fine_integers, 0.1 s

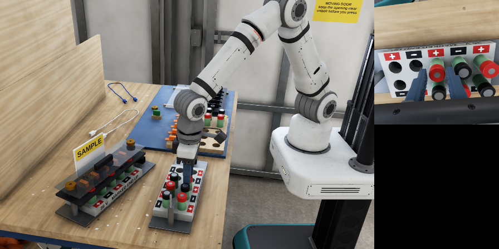R 510 268 78, 0 0 -100, 22 98 0, 31. Camera 550 1066 667, -4 -88 -47, -100 3 2
50979,26836,7779,3477,31217,-62,3085

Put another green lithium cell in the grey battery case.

50541,24844,11553,3481,31220,-56,4185
